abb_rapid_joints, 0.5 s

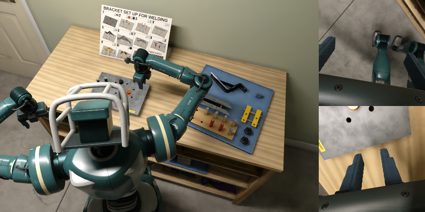R joints 86 52 -79 105 -90 98 0, 454 -238 121, 1 1 -100, 79 -61 1, 28. L joints 102 69 -89 127 -79 97 -122, 347 269 156, 0 0 -100, 0 -100 0, 110. Torso joints 369. Base. Camera -363 -70 1200, 52 -17 -84, -29 -96 1
T_ROB_R: MoveAbsJ [86.4,52.5,-79.0,105.1,-90.3,97.6,0.0], vmax, fine, tool0;
T_ROB_R: g_MoveTo 27.8;
T_ROB_L: MoveAbsJ [101.9,69.4,-88.5,127.1,-78.9,97.5,-121.6], vmax, fine, tool0;
T_ROB_L: g_MoveTo 110.0;
Set_torso [369.1];
Set_base [0.0,0.0,0.0];

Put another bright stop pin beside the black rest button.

T_ROB_R: MoveAbsJ [82.8,79.8,-76.2,119.2,-87.6,96.2,-9.9], vmax, fine, tool0;
T_ROB_L: MoveAbsJ [102.0,69.4,-88.5,127.1,-78.9,97.5,-121.5], vmax, fine, tool0;
